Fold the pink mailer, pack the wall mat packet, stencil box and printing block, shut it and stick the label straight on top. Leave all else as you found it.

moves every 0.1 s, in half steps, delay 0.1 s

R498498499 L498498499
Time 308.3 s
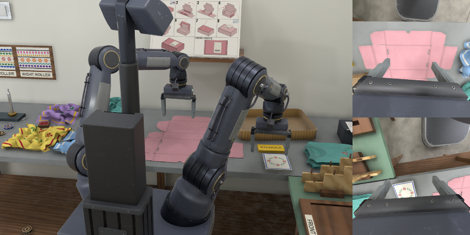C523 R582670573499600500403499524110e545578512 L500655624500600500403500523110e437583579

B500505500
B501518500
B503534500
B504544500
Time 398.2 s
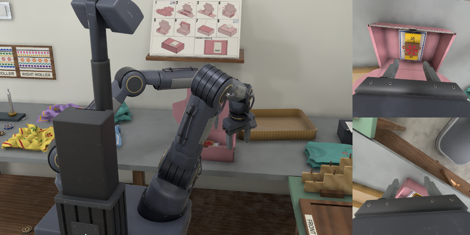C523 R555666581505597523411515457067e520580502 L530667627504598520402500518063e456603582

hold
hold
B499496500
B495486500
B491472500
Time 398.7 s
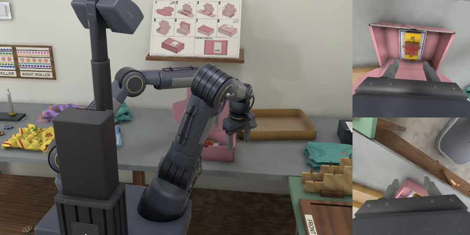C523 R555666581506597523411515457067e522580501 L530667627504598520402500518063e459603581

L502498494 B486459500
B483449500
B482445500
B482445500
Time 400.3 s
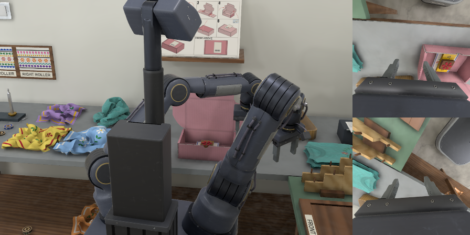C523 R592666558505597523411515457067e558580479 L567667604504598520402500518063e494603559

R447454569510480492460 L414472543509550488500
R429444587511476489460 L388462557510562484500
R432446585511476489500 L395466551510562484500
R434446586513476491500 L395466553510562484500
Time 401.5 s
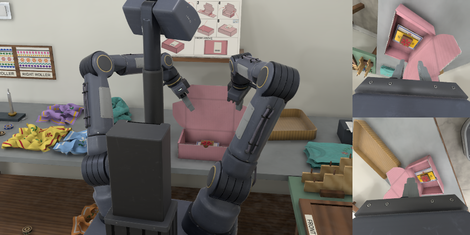C523 R553635612507587548449545427000e564578507 L506647639555584500494504600034e427591578

R437454591509474488500 L450474586507550487500
R439458591507474487500 L474486557506532493500
R439458591507474487500 L492494521
R443462590506472485500
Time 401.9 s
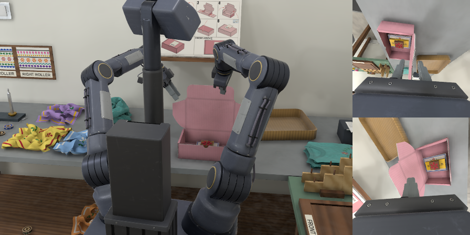C523 R541627629506585553466551421000e560580525 L499644652558581489518500598034e428601589

R450468586506474485500
R467482555503484490500
R489494520
R501498498502500501500
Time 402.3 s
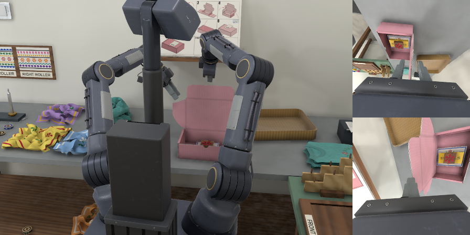C523 R532622644505583555482555419000e555583538 L499644652558581490518500598034e428601589

hold
hold
hold
hold
L501500496
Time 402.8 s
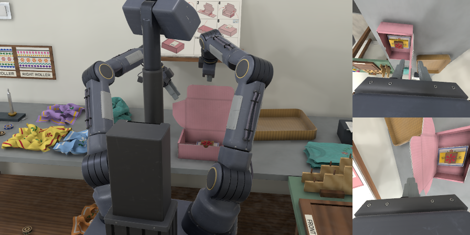C523 R532622644504583556482556419000e556583537 L499644652558581490518500598034e428601589

hold
hold
hold
R503504521 L520526495
R506510541 L539554494498500499500
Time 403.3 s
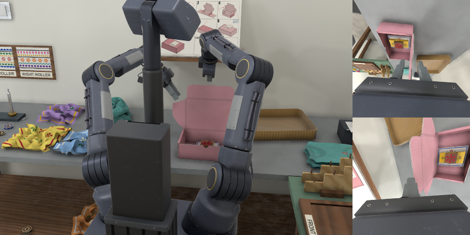C523 R532622644504583556482556419000e555583539 L500644652558581490517500598034e428601589

R507520543 L546566491
R504524532 L542560490498500501466
R502526517 L527536493
R502528509 L509514496
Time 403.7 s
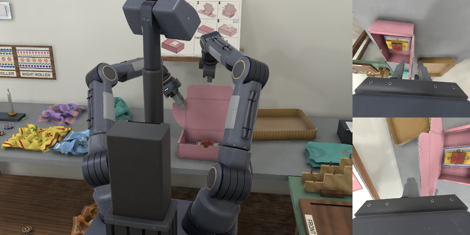C523 R533628653504583556482556419000e554587546 L509658650557581488518502598029e432604592

R501528502
R500528500
R501516498 L501500498
R500504494 L501504498
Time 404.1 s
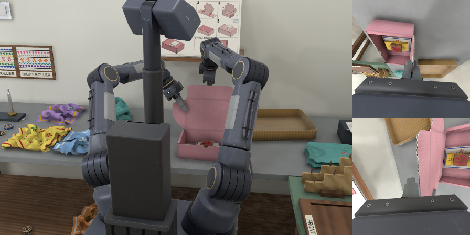C523 R534633654504583556482556419000e555587546 L509658650557581488518502598003e432604592

R495494474
R491492454
R492496452
R494502461
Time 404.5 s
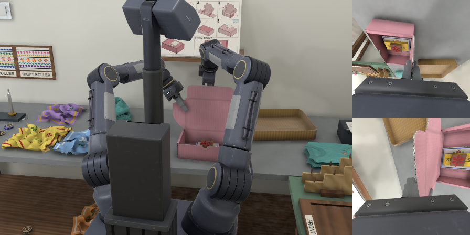C523 R533632648504582556482556419000e556584540 L509658650557581488518501598002e432604592

R494506467
R495508465
R494516461
R494524459
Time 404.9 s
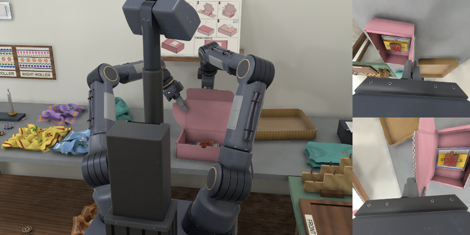C523 R531634642504582557482556419000e557582534 L509658650557581488519501598003e432604592

R495536464
R498546470
R501550482
R503548490
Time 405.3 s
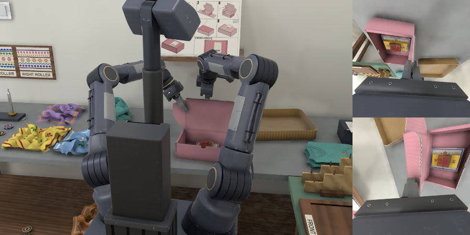C523 R530641636504582557482557420000e558581531 L509658650558581489519500598003e432604592

R504540499
R506526502
R515476491495500503500
R530426481492498506524 L498504501498498499521
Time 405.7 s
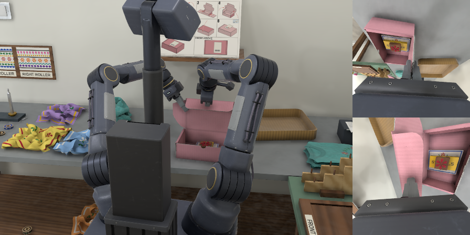C523 R531647636504582557482556419000e558581531 L510658650557581488519501598003e432604592

R556412476487494511500 L498502499
R579430475481490516500 L499500498
R601456479480490522500
R605480485479488523500 L496492499502498501500
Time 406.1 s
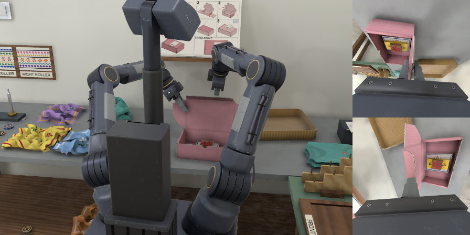C523 R544631631493588548481546413012e565582526 L509659650558581488518502598024e432604592

R609508496477488523500 L482478499512498509500
R599534510480488522500 L465462499523498516500
R573564530485492517500 L455454498528496520500
R543578542491496510500 L452456500529496522500
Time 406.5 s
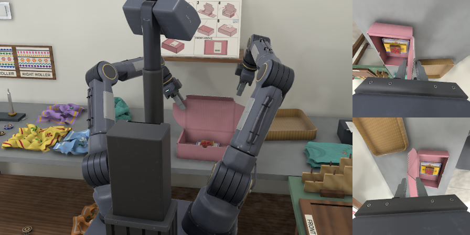C523 R566634632475591533482529406024e573589537 L504653650551586498517492598024e430597585

R518556532495498503500 L452454502529498522500
R505518512 L456458501526498519500
L471470499517498513500
R497498497
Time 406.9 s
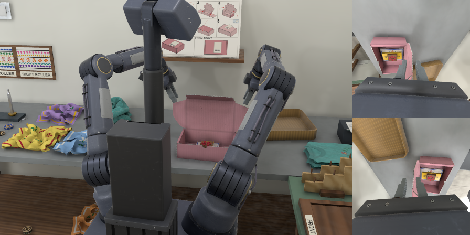C523 R570644637471591529483525405024e575594542 L495644651538591517517475595024e428589576

L498500499
hold
hold
hold
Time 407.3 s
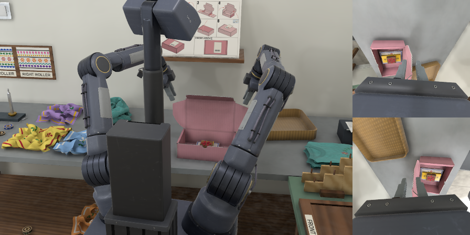C523 R569644637472591530483526405024e575593542 L495644651537591518517475595024e428589576

hold
R499498498
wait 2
R492522500487504503500 L506512502494502500500
R485546500475506508500 L514524504487504501500
R485550502473504507500 L516532508483504502500
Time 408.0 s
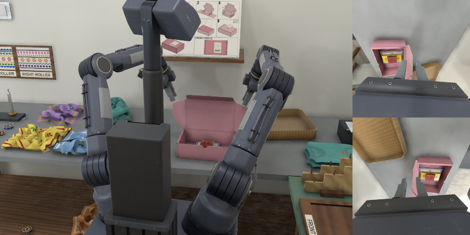C523 R568648638470593522480517403024e575596547 L496647651537592513519479596024e430592579

R487534501478502505500 L515528506483504502500
R492516500487502503500 L512528501482504504500
R497504497496500501497 L511526499482502504500
R499498498500500500496 L507516498487500503500
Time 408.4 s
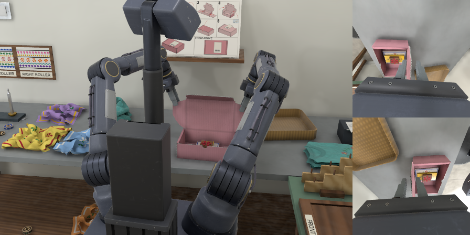C523 R567653638468594512479506402024e574600553 L499653653535594500521492597024e435598587

R499498498 L501506498
hold
R499498498500500500497
hold
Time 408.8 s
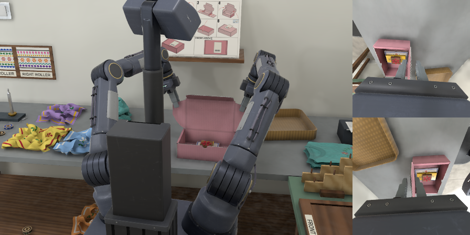C523 R566653638468594512479506402017e574600553 L499654653534594498521495598024e436599588

R501498498500500500497
hold
R499500498500500500497
hold
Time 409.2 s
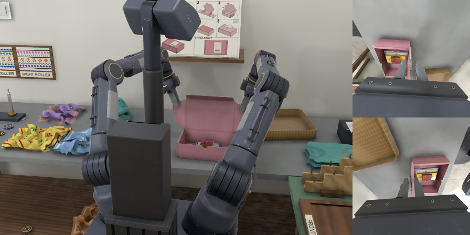C523 R567653638468594512479506402011e574600553 L499654653534594498521495598024e436599588

R499498498500500500497
hold
R499498498500500500497
hold
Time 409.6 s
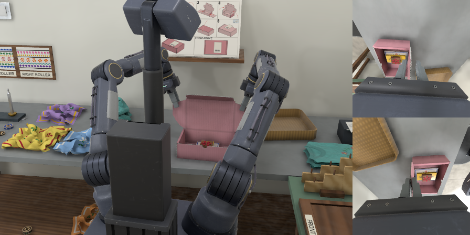C523 R566653638468594512479505402002e574600553 L499654653534594498521495598024e436599588

R499498498500504500500 L501498498500500500497
R496498491499530504500
R494498484497556510500 L499498496501496498500
R489498478498566514508 L497498489497470495500
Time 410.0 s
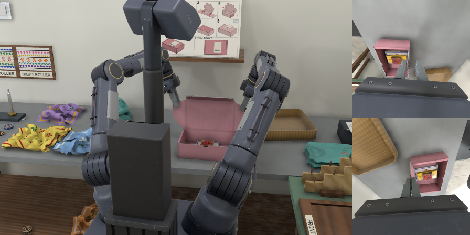C523 R566653637469593518459504409002e574596548 L499654652535594498520495598021e436599588

R485498477499566518500 L496498482492444492497
R485498477497564520500 L498498477492434490500
R485498477494564523500 L500500475493434488497
R481500476489562526500 L503500472490436485500
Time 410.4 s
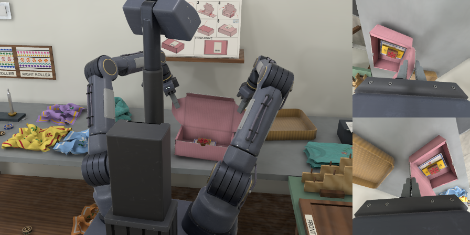C523 R563654632468590530422494438003e573589537 L499654649540591510476500597015e431591579

R477502477483560526500 L505500472486438484497
R475506477478556527508 L510502472477438484500
R475508477478552527508 L510502472473440485497
R475512477479548525508 L512504470471446486500
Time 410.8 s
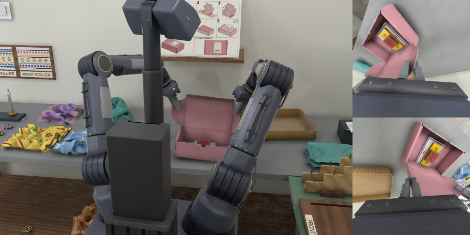C523 R559653628465587534406470482007e570586532 L501654642544588516433520572014e429586571

R471518478479544525500 L515506469469448484500
R471524478479540523508 L518506470469452484500
R472532474480536520508 L518506470469452485497
R479546463496518507508 L516506471469454485500
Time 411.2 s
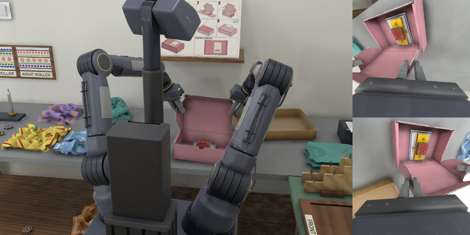C523 R554654625463585536410457509012e569584528 L504657637546587517418534545017e431584568

R485558455514502493508 L513506473473458487500
R491568454526496486508 L504514468493478488497
R496572462531496483508 L498526462515496490500
R494572469534498482500 L491538463531504494496
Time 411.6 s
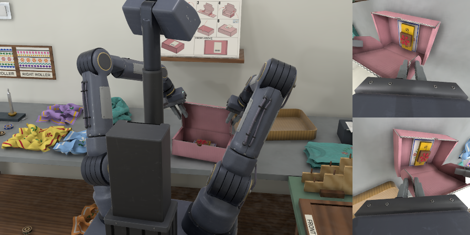C523 R552663617470579553407463502016e568581516 L505661630547585523413540529018e430581562

R494568476534496480508 L490542466538504496508
R499554481528494481500 L493538473533502499500
R503538488521492483500 L495530480527502499500
R504532491517492482500 L496526484525502500508
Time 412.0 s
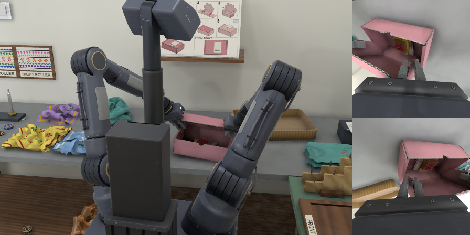C523 R551673613478570568403476493015e572582513 L503669625548576543414532540016e429579556

R506524493514492485508 L495530486526504503500
R503510495509494490500 L493536486531508508500
R502502499 L493530488530510510500
R498500499501496498500 L495512495521506508497
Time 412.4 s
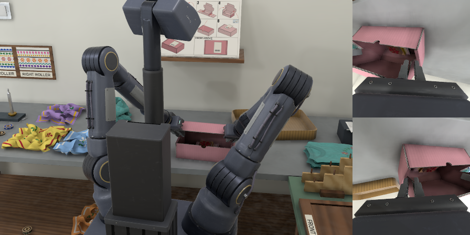C523 R552676612481567572402484489014e577585513 L502676623548568555415519550014e442577550

L496504499
R498498499500498500508 L498502499501502502500
hold
L498502499500500500497
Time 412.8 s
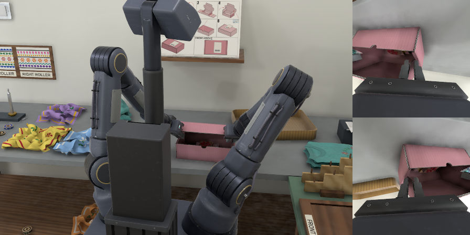C523 R552676612481567572402485488014e577585513 L502676623547567558416515551013e445576549

hold
hold
R500498500499500502512 L496502499499500498514
R501498498499502504500 L494502498497498497500
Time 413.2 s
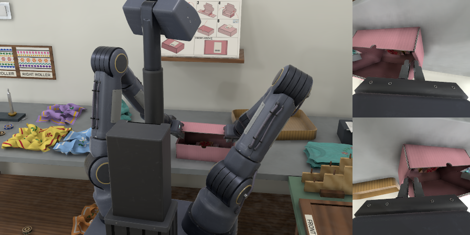C523 R552676612481567572402485488014e577585513 L502676623547566558415515551012e445576549

R502498499 L494502500497498497500
R505496497499502504500 L490500497497498497500
R506486487 L487490488
R507476475 L482478481
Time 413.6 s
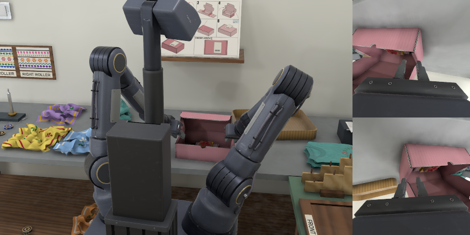C523 R553675611480567572402482490026e577584511 L500676622547567558415518549026e443576548

R506472469 L479472476498500499500
R510472470498498499500 L478466473499502502500
R525464467495484495500 L468440465499512510500
R538456465489466489500 L463414461499522520500
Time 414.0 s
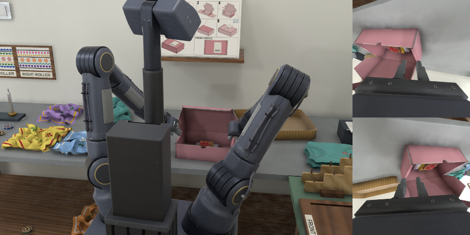C523 R558668604477569568403484482026e570581502 L494665615547569554417514554026e430575539

R537468479486454484500 L475410479497534534500
R533486499482448481500 L498416499495546544500
R526500513482444481500e548522546 L521428514493552550500
R518506519486442482500 L534436519495556550500
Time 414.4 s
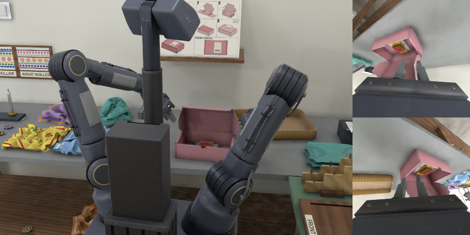C523 R563665603465579551412492452026e573582505 L494650615540583540434495575026e420576537

R505510522490440483500 L546446521495558550500
R496514522494438484500 L557454519495560548540
R490518522497438487500 L571468515496560545540
R484520523499438489500 L581474513499560543540
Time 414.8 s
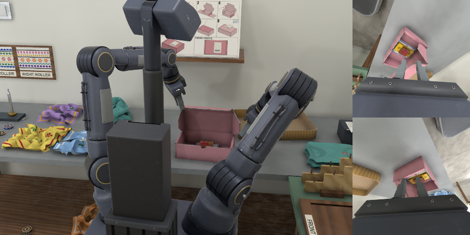C523 R564668608457586528442497418026e584590519 L506640619521595523477482596030e442576548

R481524524501438490500 L596484511499560541540e631534551
R479524525502440492500 L603490509498558537500
R485514517501462496500 L570496502498538522500
L527498501500516508500
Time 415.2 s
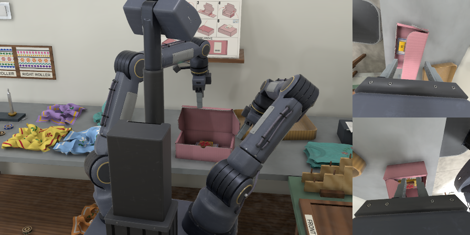C523 R560673613453588510479500402026e589598532 L526638621504599516520483597070e466584557

R495498497501498498500
R497498497
hold
hold
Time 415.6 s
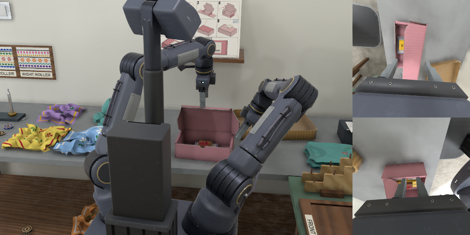C523 R560673613454588510480500402026e589598532 L526638621504598517521483596070e466584558

R498498499
R498498501 L496498501
hold
hold
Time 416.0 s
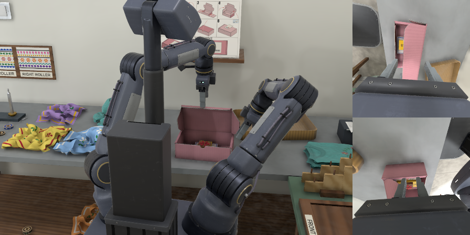C523 R560673613454588510479500402026e589599532 L525638622504598517520483596070e466584558

hold
R517460484500506500500 L475496502493476488460
R532420471498512501500 L453494504486454476460
R532398471498526501500 L440492507483442469460
R521406483495542505500 L447496507485442469500
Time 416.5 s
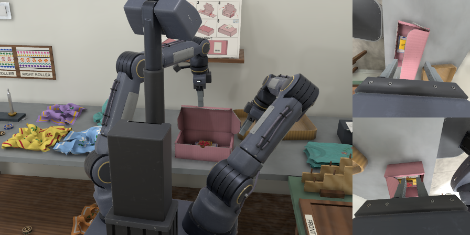C523 R565662610454588512473499404026e586593525 L520637623512599512498488599066e458581557

R511424497492554506500 L447498511483440469465
R496450509490560508500 L448500509483442471500
R484470521490562508500 L447504511483444471500
R479482525490562506500 L447508511485444469500
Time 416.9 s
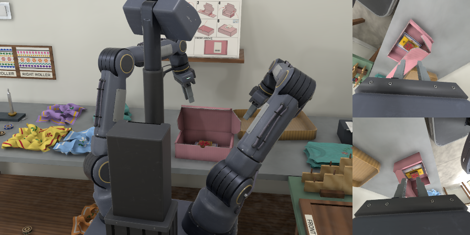C523 R566648611458587526433490426026e580587518 L507638625531595510451507587030e445578555

R473500532492560506500 L448516515485442469500
R468514533492552506500 L450528516485444471500e461494483
R479514523495532503500 L460550516486454476500
R492504508 L471564515491464481500
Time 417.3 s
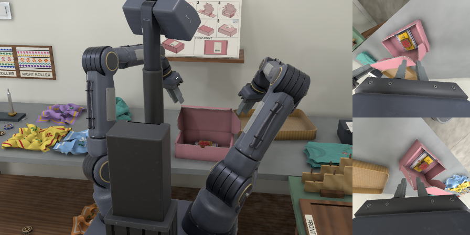C523 R561649617466588534412484454026e577586520 L498644629546588515425529560024e436577551

L483544510494480490500
hold
L501500498
hold
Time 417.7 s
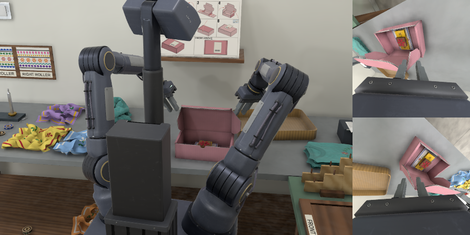C523 R561649618467588535412484455026e577586520 L496650630548586517421534552024e435577552

hold
hold
L499498498
hold
L499498496
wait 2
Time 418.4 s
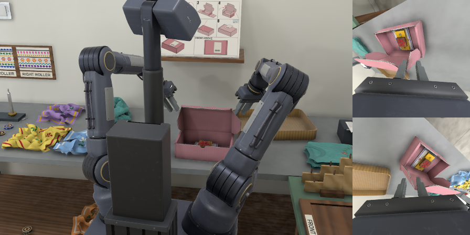C523 R561649618467588535412484455026e577586520 L496650630548586517421533552024e435577552

hold
R498512506506486493500 L507512504
R499524512512474487500 L517526507501498498500
R496530515509478488500 L521532508
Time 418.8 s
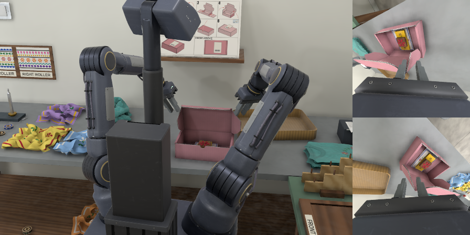C523 R561652619468588535416491446026e578587521 L498653631548586517421534552024e437578554

R491526512 L517528505
R489524510 L514524504500500500500
R490522506 L512522503
R493512502 L506512502
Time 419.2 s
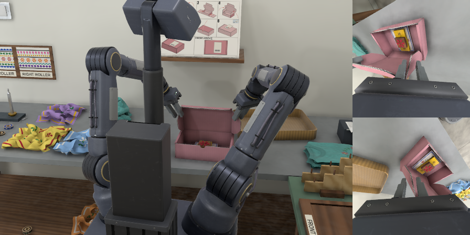C523 R559657621468588535418493443026e579588524 L501659632548586517421534551024e440579557

R496504499500500500497 L501504498500500500497
L499500498500500500496
hold
R500498500500500500496 L499498498500500500497
